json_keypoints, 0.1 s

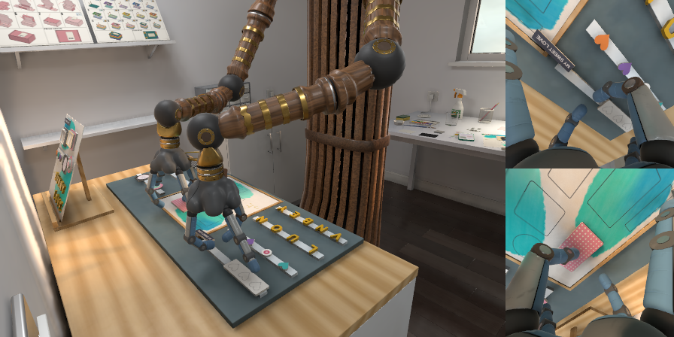R 709 -44 48, 10 0 -100, 100 0 10, 61, tips 0 -40 179, 143 0 161, 0 40 179, -143 0 161. L 734 283 56, 0 0 -100, -100 0 0, 22, tips 0 21 163, 146 0 157, 0 -21 163, -146 0 157. Base. Camera 1046 874 505, -55 -75 -36, -79 60 -6
{"right": {"points": [697.3, -43.0, 167.3, 668.9, -43.5, 43.9, 749.2, -43.6, 51.8], "thumb": [0.0, -40.1, 178.9], "index": [142.8, 0.0, 160.6], "middle": [-0.3, 40.3, 178.7], "ring": [-142.8, 0.0, 160.6]}, "left": {"points": [734.0, 282.9, 175.6, 713.1, 282.9, 55.6, 755.4, 282.9, 55.7], "thumb": [0.0, 20.9, 162.7], "index": [146.1, 0.0, 157.2], "middle": [-0.1, -21.1, 162.6], "ring": [-146.2, 0.0, 157.4]}, "base": [0.0, 0.0, 0.000]}

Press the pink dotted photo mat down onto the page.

{"right": {"points": [701.2, -42.0, 162.0, 673.1, -42.5, 38.4, 754.2, -42.4, 46.9], "thumb": [0.0, -41.1, 178.9], "index": [145.6, 0.0, 158.4], "middle": [-0.3, 39.9, 178.6], "ring": [-145.6, 0.0, 158.4]}, "left": {"points": [734.5, 282.9, 175.3, 713.4, 282.9, 55.2, 755.9, 283.0, 55.3], "thumb": [0.0, 20.8, 162.7], "index": [146.2, 0.0, 157.1], "middle": [-0.1, -21.8, 162.9], "ring": [-146.4, 0.0, 157.4]}, "base": [0.1, 0.1, 0.000]}
